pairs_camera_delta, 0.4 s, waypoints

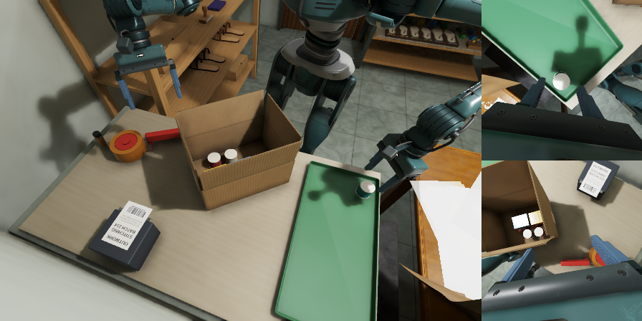R -220 -160 620, 15 84 52, -93 29 -20, 110. L 377 47 666, -20 61 77, -19 -79 58, 62. Base. Camera 682, -1 -59 -81

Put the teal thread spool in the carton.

R: position x=-1 y=+1 z=+0 rotation rx=-0.3 ry=+0.1 rz=-0.1 | L: position x=+2 y=+35 z=+50 rotation rx=+0.1 ry=+0.1 rz=+0.0 grip=-4 | base forward=+0 left=+0 turn_left=+0.0
